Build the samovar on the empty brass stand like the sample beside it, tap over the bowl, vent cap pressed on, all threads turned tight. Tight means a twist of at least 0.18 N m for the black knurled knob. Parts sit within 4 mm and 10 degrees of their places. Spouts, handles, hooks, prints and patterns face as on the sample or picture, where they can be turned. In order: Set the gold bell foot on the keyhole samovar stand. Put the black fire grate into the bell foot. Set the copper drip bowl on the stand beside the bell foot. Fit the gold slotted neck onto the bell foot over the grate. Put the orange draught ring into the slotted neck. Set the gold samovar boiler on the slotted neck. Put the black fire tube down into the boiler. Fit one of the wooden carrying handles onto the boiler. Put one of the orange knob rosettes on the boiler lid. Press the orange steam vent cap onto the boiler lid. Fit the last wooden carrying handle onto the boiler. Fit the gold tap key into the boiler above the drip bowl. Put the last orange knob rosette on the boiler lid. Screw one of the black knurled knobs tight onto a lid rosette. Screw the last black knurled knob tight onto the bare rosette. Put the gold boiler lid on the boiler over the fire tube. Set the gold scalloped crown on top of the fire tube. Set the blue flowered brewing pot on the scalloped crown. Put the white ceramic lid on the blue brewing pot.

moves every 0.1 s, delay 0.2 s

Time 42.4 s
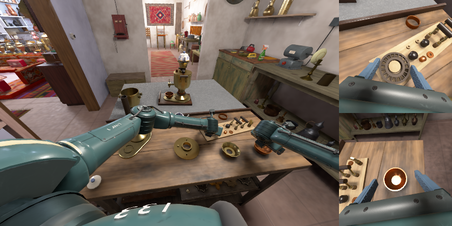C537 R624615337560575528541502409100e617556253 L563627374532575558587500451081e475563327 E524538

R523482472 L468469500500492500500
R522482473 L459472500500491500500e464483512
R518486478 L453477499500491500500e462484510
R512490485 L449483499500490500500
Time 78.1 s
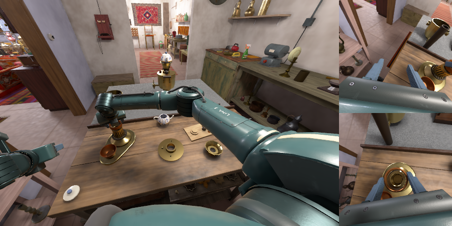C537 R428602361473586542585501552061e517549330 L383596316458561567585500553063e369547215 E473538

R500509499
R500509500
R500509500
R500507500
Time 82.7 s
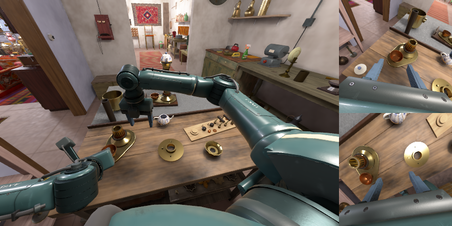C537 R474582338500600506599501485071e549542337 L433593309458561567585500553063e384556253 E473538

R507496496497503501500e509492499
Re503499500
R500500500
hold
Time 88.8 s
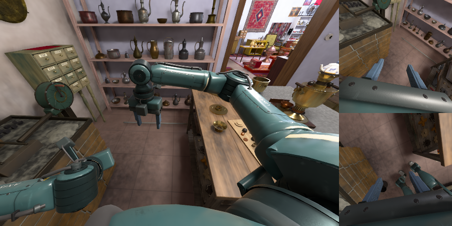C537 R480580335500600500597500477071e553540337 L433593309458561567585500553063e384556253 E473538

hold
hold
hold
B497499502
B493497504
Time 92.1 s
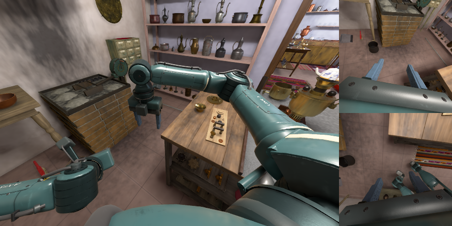C537 R480580335500600500597500477071e553540337 L433593309458561567585500553063e384556253 E473538

B435466537
B436466537
B437466537
B439467536
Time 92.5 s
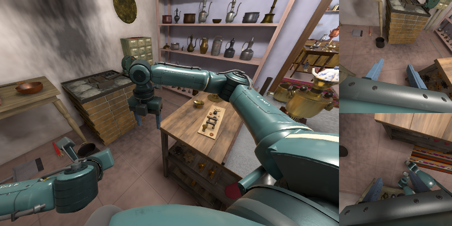C537 R480580335500600500597500477071e553540337 L433593309458561567585500553063e384556253 E473538

B440468535
B441469534
B442469533
B444470532
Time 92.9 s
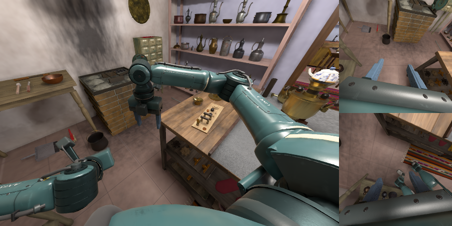C537 R480580335500600500597500477071e553540337 L433593309458561567585500553063e384556253 E473538

B447472531
B450473530
B451474529
B454476526
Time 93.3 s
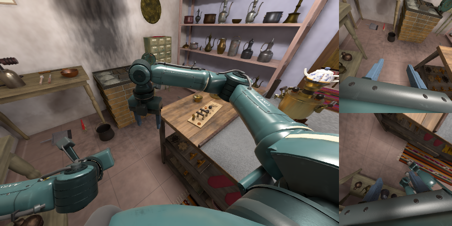C537 R480580335500600500597500477071e553540337 L433593309458561567585500553063e384556253 E473538

B457478524
B459479523
B462480523
B465482521
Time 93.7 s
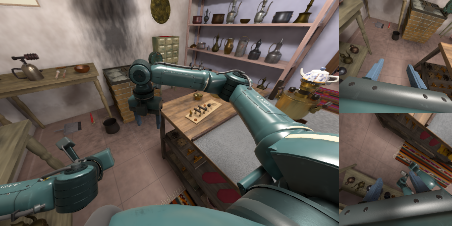C537 R480580335500600500597500477071e553540337 L433593309458561567585500553063e384556253 E473538

B468483518
B471485516
B475488514
B479489512
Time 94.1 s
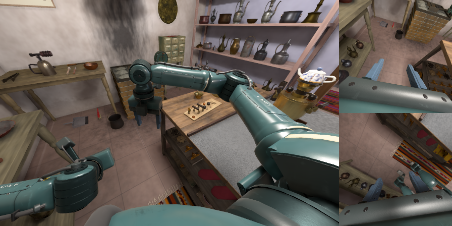C537 R480580335500600500597500477071e553540337 L433593309458561567585500553063e384556253 E473538

B482491510
B486493509
B489495507
B493496504
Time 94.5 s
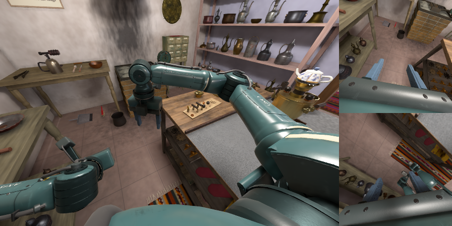C537 R480580335500600500597500477071e553540337 L433593309458561567585500553063e384556253 E473538

hold
hold
hold
hold
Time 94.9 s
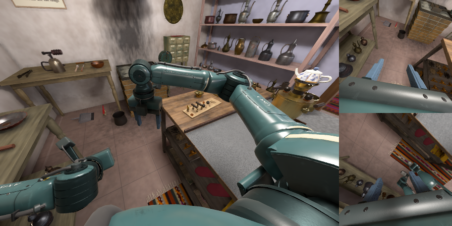C537 R480580335500600500597500477071e553540337 L433593309458561567585500553063e384556253 E473538

hold
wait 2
B499500501
B494501506
B485502515
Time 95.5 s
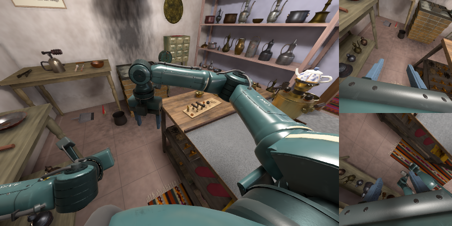C537 R480580335500600500597500477071e553540337 L433593309458561567585500553063e384556253 E473538

B476503525
B467503535
B459504543
B451505550
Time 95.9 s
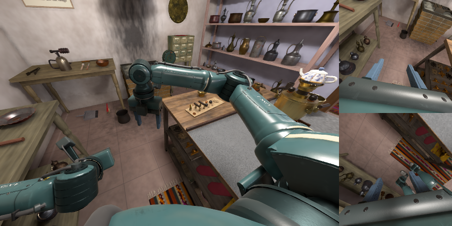C537 R480580335500600500597500477071e552540336 L433593309458561567585500553063e384556249 E473538

B445505555
B441505561
B437505566
B434505568
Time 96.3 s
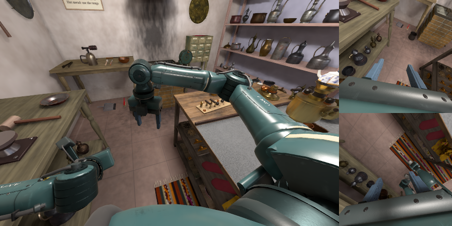C537 R480580334500600500597500477071e552540335 L433593309458561567585500553063e385556246 E473538

B432505569
B432504570
B434504569
B437505566
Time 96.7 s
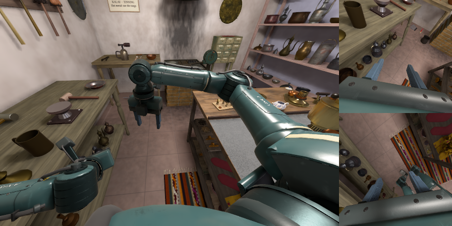C537 R480580335500600500597500477071e551540335 L433593309459561567585500553063e385556246 E473538

B440505562
B445505557
B451504551
B458504544
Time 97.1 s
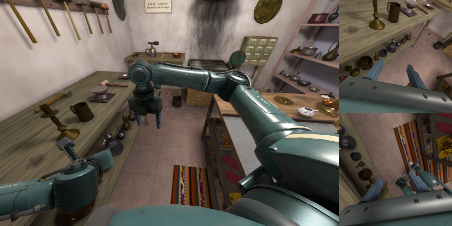C537 R480580335500600500597500477071e552540336 L433593310459561567585500553063e385556248 E473538

B466503535
B475503526
B484502517
B493501508
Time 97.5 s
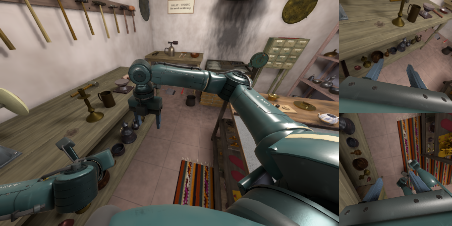C537 R480580335500600500597500477071e553540337 L433593310458561567585500553063e384556251 E473538

hold
hold
hold
hold
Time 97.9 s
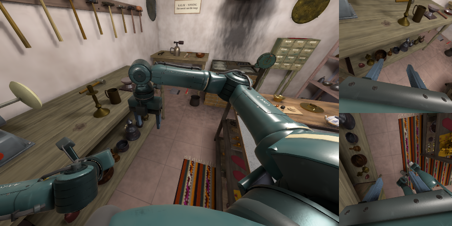C537 R480580335500600500597500477071e553540337 L433593309458561567585500553063e384556253 E473538

hold
B499499500
B497498501
B493497502
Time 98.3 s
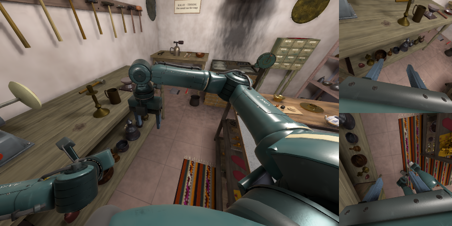C537 R480580335500600500597500477071e553540337 L433593309458561567585500553063e384556253 E473538

B489495502
B487493503
B484492504
B481490505
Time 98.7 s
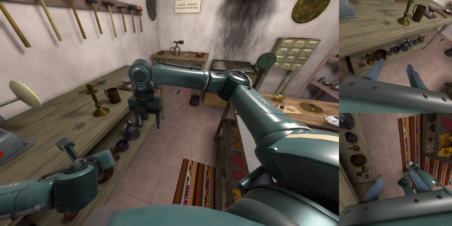C537 R480580335500600500597500477071e554540337 L433593309458561567585500553063e385556252 E473538

B478489505
B475487506
B472486506
B470485507
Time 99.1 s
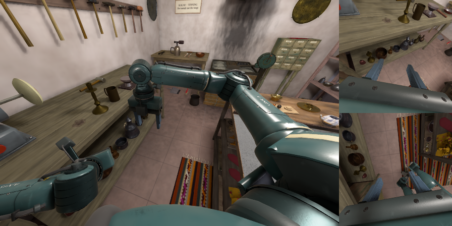C537 R480580335500600500597500477071e554540336 L433593309458561567585500553063e385556252 E473538

B468483508
B465481509
B462480509
B459480509
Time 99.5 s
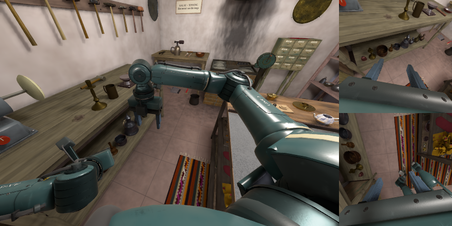C537 R480580335500600500597500477071e555540336 L433593309458561567585500553063e386556251 E473538

B457478510
B455477511
B453475511
B450474512
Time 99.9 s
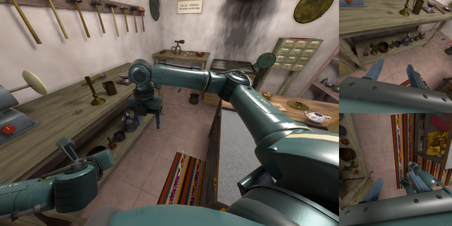C537 R480580335500600500597500477071e555540336 L433593309458561567585500553063e386556251 E473538

B448473512
B447473512
B445472513
B443470514
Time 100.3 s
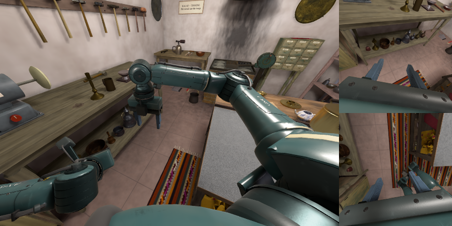C537 R480580335500600500597500477071e555540336 L433593309458561567585500553063e387556250 E473538

B441469514
B440469514
B440469514
B438468515
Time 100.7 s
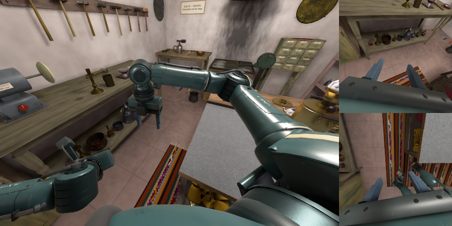C537 R480580335500600500597500477071e555540335 L433593309458561567585500553063e387556250 E473538

B437467515
B436466515
B436466515
B434465516
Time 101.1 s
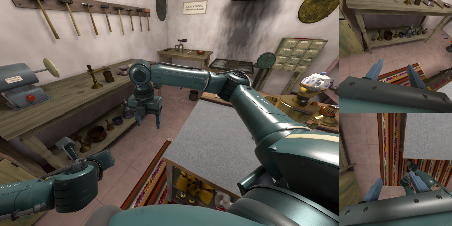C537 R480580335500600500597500477071e556540335 L433593309458561567585500553063e387556250 E473538

B433465516
B434466516
B434466516
B434465516
